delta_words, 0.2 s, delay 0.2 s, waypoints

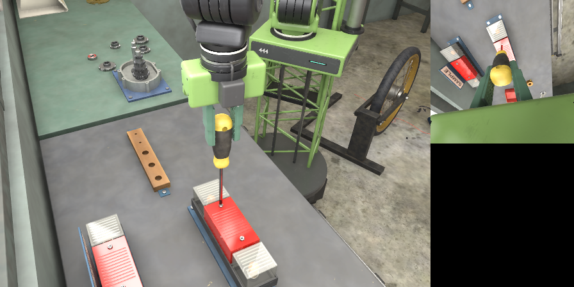R 11 385 470, 0 100 0, 95 0 31, 30. Base. Camera 1566, 0 64 77, 100 0 0

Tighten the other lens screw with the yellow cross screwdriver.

R right 2 up 1 away 1 ccw 20 close 9 B500500500
